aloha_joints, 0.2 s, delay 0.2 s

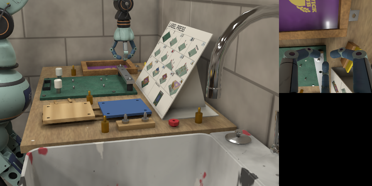R joints -8 27 100 -1 44 42, 485 74 80, 1 0 -100, 84 -54 1, 28, tips 0 -22 132, 19 11 132, -19 11 132. Torso joints 268. Base. Camera 239 -1384 391, 20 93 -30, 98 -21 1
[-0.146, 0.463, 1.751, -0.026, 0.775, 0.732, 0.19, 0.000, -0.022, 0.132, 0.019, 0.011, 0.132, -0.019, 0.011, 0.132, 0.268, 0.000, 0.000, 0.000]

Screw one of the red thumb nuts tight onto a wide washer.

[-0.161, 0.489, 1.721, -0.018, 0.772, 0.629, 0.20, 0.000, -0.022, 0.132, 0.019, 0.010, 0.132, -0.019, 0.011, 0.132, 0.268, 0.000, 0.000, 0.000]
